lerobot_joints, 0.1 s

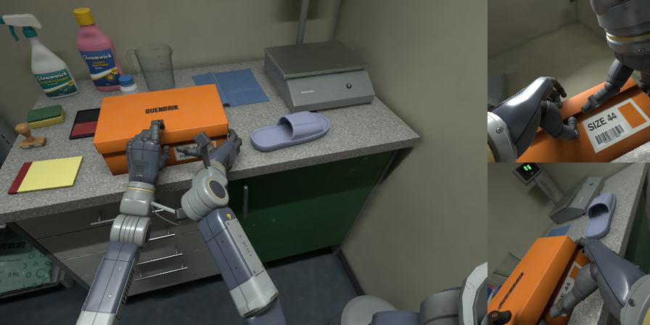R joints -55 28 36 86 -63 -48 131, 641 -49 69, 89 37 -26, 35 -93 -12, 96, tips 15 -27 115, 21 120 115, 4 121 116, -13 121 112, -28 117 92. L joints 9 18 -27 76 -2 27 11, 642 47 103, 92 -37 -14, -13 5 -99, 30, tips 16 -16 107, 16 -78 107, 6 -44 74, -10 -40 66, -22 -39 59. Torso joints 570. Camera 112 -19 523, 67 -17 -72, -24 -97 0
{"right_j1.pos": -55.5, "right_j2.pos": 28.3, "right_j3.pos": 35.8, "right_j4.pos": 86.0, "right_j5.pos": -62.5, "right_j6.pos": -48.0, "right_j7.pos": 131.4, "right_grip.pos": 100, "right_thumb_x.pos": 15.4, "right_thumb_y.pos": -27.0, "right_thumb_z.pos": 114.7, "right_index_x.pos": 20.9, "right_index_y.pos": 120.4, "right_index_z.pos": 115.1, "right_middle_x.pos": 3.8, "right_middle_y.pos": 121.0, "right_middle_z.pos": 116.3, "right_ring_x.pos": -12.6, "right_ring_y.pos": 121.5, "right_ring_z.pos": 112.3, "right_little_x.pos": -28.2, "right_little_y.pos": 117.1, "right_little_z.pos": 92.3, "left_j1.pos": 9.5, "left_j2.pos": 18.4, "left_j3.pos": -27.1, "left_j4.pos": 75.7, "left_j5.pos": -1.6, "left_j6.pos": 27.4, "left_j7.pos": 11.1, "left_grip.pos": 31, "left_thumb_x.pos": 16.1, "left_thumb_y.pos": -15.8, "left_thumb_z.pos": 107.0, "left_index_x.pos": 16.1, "left_index_y.pos": -77.7, "left_index_z.pos": 107.5, "left_middle_x.pos": 6.0, "left_middle_y.pos": -43.7, "left_middle_z.pos": 74.0, "left_ring_x.pos": -9.9, "left_ring_y.pos": -40.1, "left_ring_z.pos": 65.9, "left_little_x.pos": -21.6, "left_little_y.pos": -39.2, "left_little_z.pos": 59.1, "t1.pos": 570.1}

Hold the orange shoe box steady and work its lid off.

{"right_j1.pos": -54.3, "right_j2.pos": 29.9, "right_j3.pos": 35.6, "right_j4.pos": 83.4, "right_j5.pos": -63.8, "right_j6.pos": -47.2, "right_j7.pos": 132.3, "right_grip.pos": 100, "right_thumb_x.pos": 15.2, "right_thumb_y.pos": -27.5, "right_thumb_z.pos": 114.7, "right_index_x.pos": 20.9, "right_index_y.pos": 119.8, "right_index_z.pos": 114.8, "right_middle_x.pos": 3.9, "right_middle_y.pos": 121.2, "right_middle_z.pos": 116.3, "right_ring_x.pos": -12.6, "right_ring_y.pos": 121.5, "right_ring_z.pos": 112.3, "right_little_x.pos": -28.4, "right_little_y.pos": 118.1, "right_little_z.pos": 91.8, "left_j1.pos": 9.3, "left_j2.pos": 18.6, "left_j3.pos": -27.0, "left_j4.pos": 75.4, "left_j5.pos": -1.4, "left_j6.pos": 27.4, "left_j7.pos": 11.0, "left_grip.pos": 31, "left_thumb_x.pos": 15.8, "left_thumb_y.pos": -16.4, "left_thumb_z.pos": 107.2, "left_index_x.pos": 16.1, "left_index_y.pos": -77.8, "left_index_z.pos": 107.5, "left_middle_x.pos": 6.0, "left_middle_y.pos": -43.7, "left_middle_z.pos": 74.1, "left_ring_x.pos": -10.0, "left_ring_y.pos": -40.1, "left_ring_z.pos": 65.9, "left_little_x.pos": -21.3, "left_little_y.pos": -39.1, "left_little_z.pos": 59.3, "t1.pos": 570.1}
